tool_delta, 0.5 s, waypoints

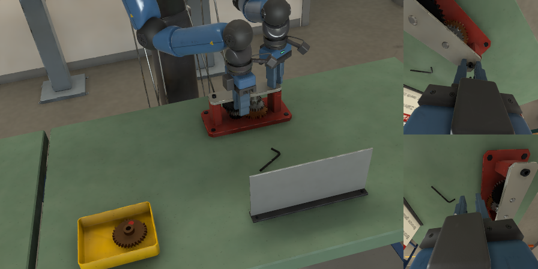R 46 687 962, 0 100 1, -37 -1 93, 24. L 158 693 1094, 0 100 0, 72 0 70, 21. Base. Camera 807, -6 63 78, 100 10 0

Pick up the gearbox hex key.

R465399537501501461500 L500500500 B500500500
